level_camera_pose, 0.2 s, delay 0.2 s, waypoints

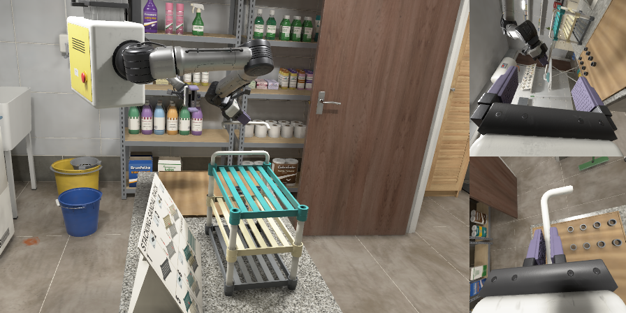R 75 447 1690, 73 64 24, 17 17 -97, 12. L -165 436 1956, 33 -1 -94, 0 100 0, 94. Base. Camera 1567, 2 34 94, 100 -7 0
R519612673573564524517517403012 L459609739533499406500600500094 B500500500

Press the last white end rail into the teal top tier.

R523598653571562533516531406000 L459609739532500405500600500094
